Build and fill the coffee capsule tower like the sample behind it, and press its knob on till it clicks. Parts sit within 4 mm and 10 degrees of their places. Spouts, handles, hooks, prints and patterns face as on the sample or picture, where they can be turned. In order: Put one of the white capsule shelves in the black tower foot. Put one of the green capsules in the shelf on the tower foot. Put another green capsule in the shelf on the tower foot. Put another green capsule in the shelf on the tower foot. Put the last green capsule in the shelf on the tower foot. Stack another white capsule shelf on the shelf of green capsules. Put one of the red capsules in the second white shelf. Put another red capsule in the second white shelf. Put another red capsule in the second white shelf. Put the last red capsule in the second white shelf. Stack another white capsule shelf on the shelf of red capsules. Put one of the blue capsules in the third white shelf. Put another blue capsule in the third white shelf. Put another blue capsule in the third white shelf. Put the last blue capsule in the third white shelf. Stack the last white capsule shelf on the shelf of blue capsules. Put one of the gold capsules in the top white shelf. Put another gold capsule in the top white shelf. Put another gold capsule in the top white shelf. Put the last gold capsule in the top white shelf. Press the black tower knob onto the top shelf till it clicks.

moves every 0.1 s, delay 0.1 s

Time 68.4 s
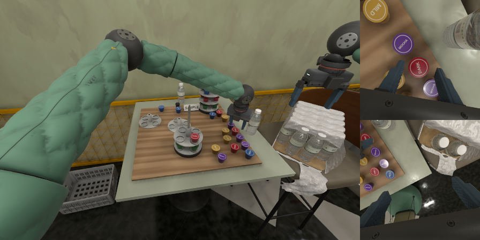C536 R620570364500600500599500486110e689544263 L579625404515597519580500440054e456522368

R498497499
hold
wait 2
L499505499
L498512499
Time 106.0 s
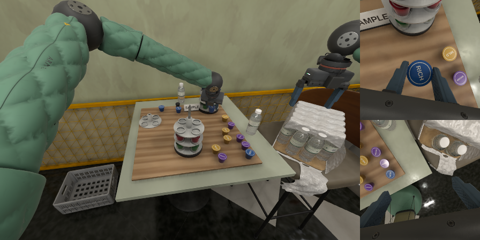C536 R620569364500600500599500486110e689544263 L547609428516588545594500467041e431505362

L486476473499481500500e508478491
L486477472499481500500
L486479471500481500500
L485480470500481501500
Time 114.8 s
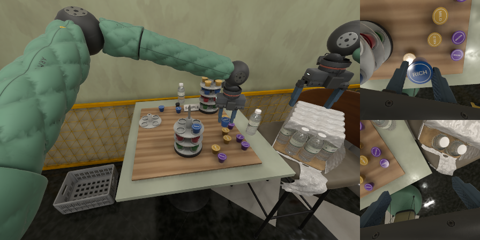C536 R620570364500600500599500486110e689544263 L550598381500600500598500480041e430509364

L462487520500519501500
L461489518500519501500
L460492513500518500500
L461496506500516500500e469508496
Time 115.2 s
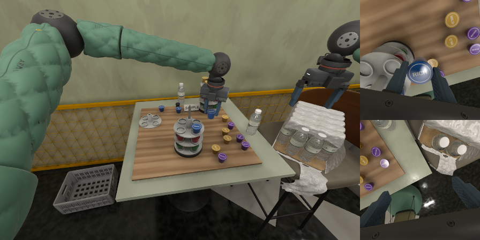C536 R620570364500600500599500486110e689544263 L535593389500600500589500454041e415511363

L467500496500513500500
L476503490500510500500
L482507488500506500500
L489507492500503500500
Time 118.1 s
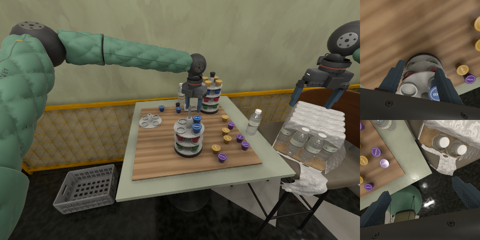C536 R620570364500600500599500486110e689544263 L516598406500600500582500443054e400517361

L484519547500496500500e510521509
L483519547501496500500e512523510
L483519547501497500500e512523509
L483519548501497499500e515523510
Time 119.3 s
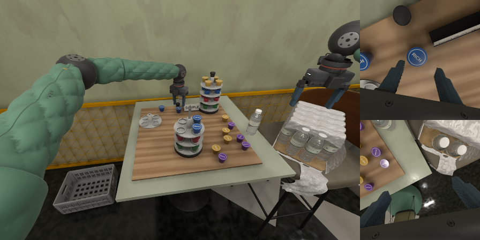C536 R620570364500600500599500486110e689544262 L498623459500600499589500455054e412539368

L498502503
hold
hold
hold
hold
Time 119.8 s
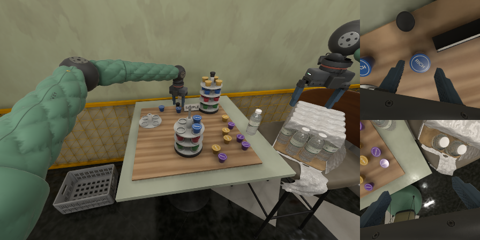C536 R620569364500600500599500486110e690544263 L498625461500600500589500455054e413541369

L499506499
L499513499
L499517498
L499516499
L499513499
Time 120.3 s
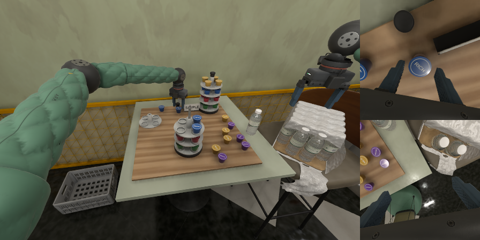C536 R620569364500600500599500486110e689544263 L498629461500600500589500455054e414544370

L499508499
hold
hold
hold
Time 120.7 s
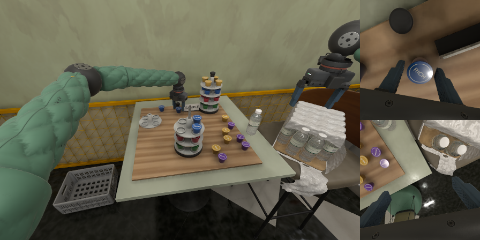C536 R620569364500600500599500486110e689544262 L498634461500600500589500455054e414546370

L499499499500500500484
hold
hold
hold
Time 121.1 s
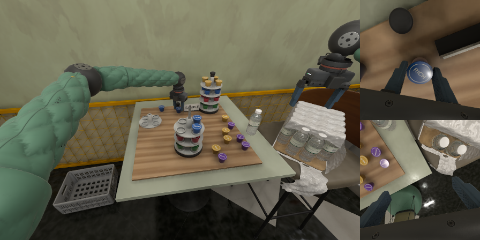C536 R620569364500600500599500486110e689544262 L498634461500600500589500455041e414546370

L499493498e510501502
L499484496
L500473491500497500500
L500466485500493500500
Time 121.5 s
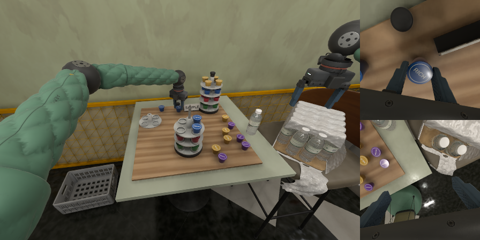C536 R620569364500600500599500486110e689544262 L498630460500600500589500455041e414544369

L500463475500489500500e492481496
L499464465500486500500e485477493
L499469457500485500500e481478491
L499472452500484500500e480479490
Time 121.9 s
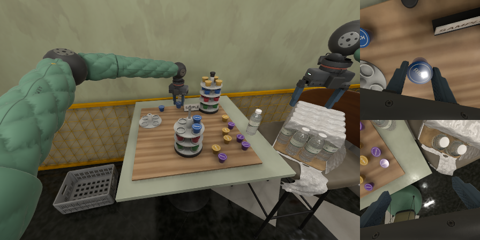C536 R620570364500600500599500486110e689544262 L498617449500600501596500470041e407534367

L499474450499483500500e481482490
L499474450499483499500e482483490
L499475449499483499500e484483490
L498475448499483500500e485481489
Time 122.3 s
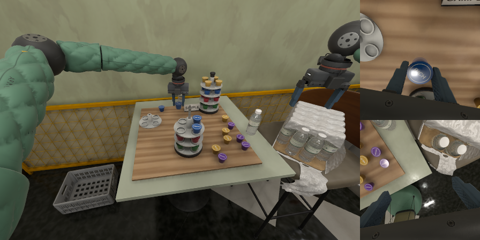C536 R620570364500600500599500486110e690544263 L498606429500600501600500494041e396524361

L498476450499483500500e487482489
L499476449500483500500e488483489
L501478450500484500500e491484490
L504481452499485500500e495484492
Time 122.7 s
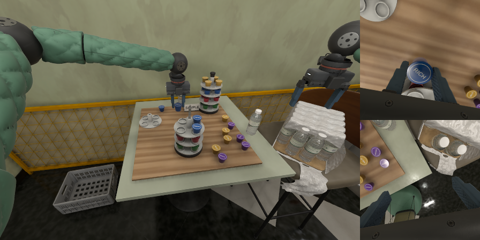C536 R620570364500600500599500486110e690544263 L498597409500600501598500517041e388515355

L508487457499486500500
L511495465499489500500
L512503473499492500500
L510507482
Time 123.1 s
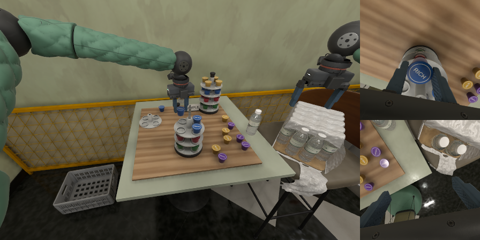C536 R621570364500600500599500486110e690544263 L502594393499600500594500535041e386508352

L506506489500498499500
L502503494
hold
hold
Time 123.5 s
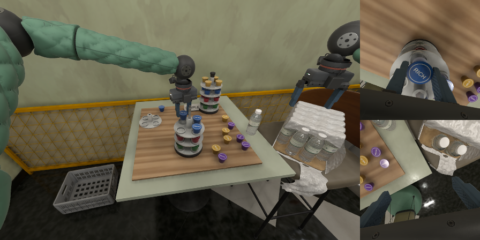C536 R620570364500600500599500486110e690544263 L505596389500600500593500538041e387509352

hold
L499503499
L498507499
L498509499500501500500
L498508499
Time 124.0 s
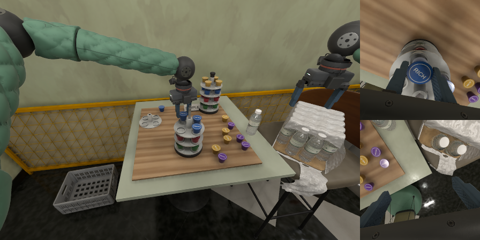C536 R620570364500600500599500486110e690544263 L504598389500600500593500537041e387510353

L499506498
L499503499500500500513
L499501499e508502504
hold
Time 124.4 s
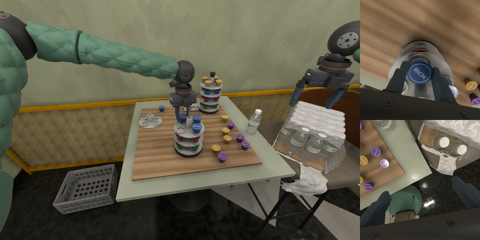C536 R620570364500600500599500486110e690544263 L504601389500600500593500537043e387511353

hold
L499497499
L498489500
L498480501
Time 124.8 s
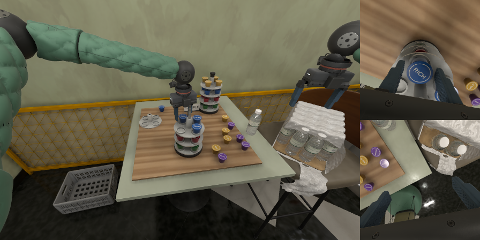C536 R620570364500600500599500486110e690544263 L504601389500600500593500537054e388510353

L496478503501501500500
L495482506501503500500
L490492516501506501500e501503502
L486501527502508501500e501508504
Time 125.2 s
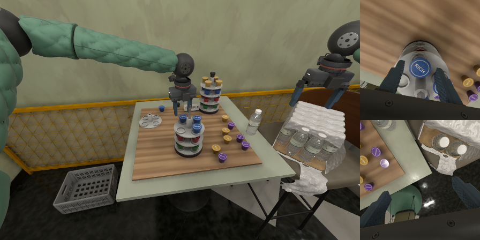C536 R620570364500600500599500486110e690544263 L503594391500600501594500535054e386508352

L481510538503512501500e499514505
L478515545504515500500e497519506
L476518548505516500500e498521507
L476518549505516501500e500521508
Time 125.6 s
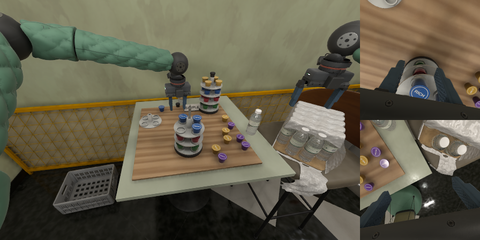C536 R620570365500600500599500486110e689544263 L497597405499600504598500520054e384512352

L477518548505516501500e501522508
L477519548505516500500e501523508
L477519548505516499500e503524509
L477519549506516499500e502524508
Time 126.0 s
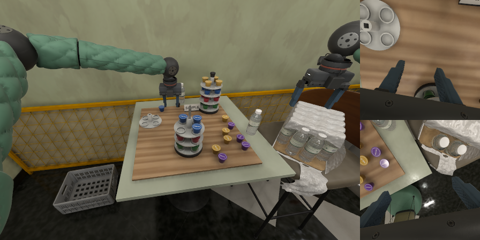C536 R621570364500600500599500486110e690544263 L488605425500599510600500497054e382519354

L477519549506516499500e504526509
L477519548506516499500e506527510
L477519547505516499500e508529511
L478519546505515499500e509528510
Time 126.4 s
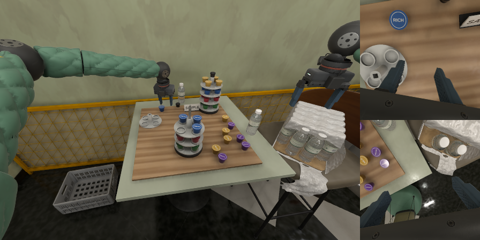C536 R621570364500600500599500486110e690544263 L478613445505598517597500474054e382528356

L480520542504514498500e511529511
L484519535504511498500e512525510
L488515525503507499500
L492511516502504499500
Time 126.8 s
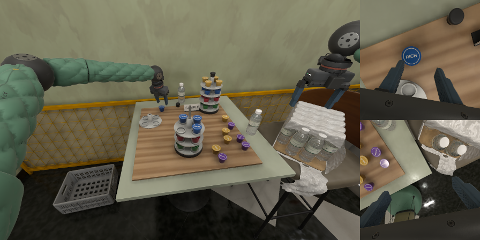C536 R621570364500600500599500486110e690544262 L470622463510597520590500456054e383537358

L496505507
hold
hold
hold
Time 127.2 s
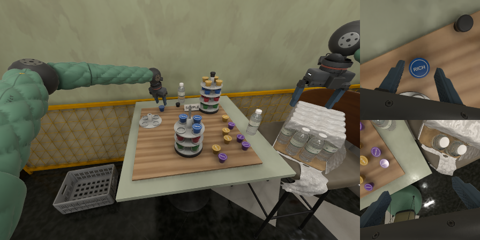C536 R621570364500600500599500486110e690544262 L469625467512597521588500453054e384540359

hold
hold
L499506499
L499513499
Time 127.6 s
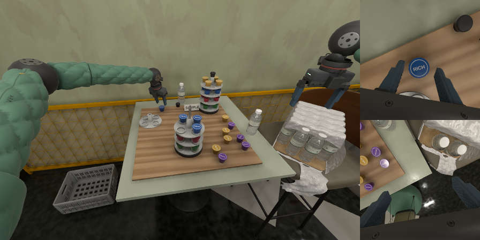C536 R621570364500600500599500486110e690544262 L469625467512597521588500453054e384540359

L499517498
L499517498
L499513499
L499507499
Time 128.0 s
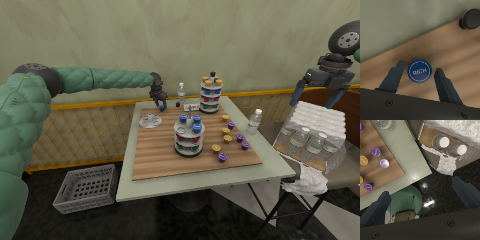C536 R621570364500600500599500486110e690544262 L468632467512597521588500453054e384544360

L499502499
L499500499
L499499499500500500485
hold
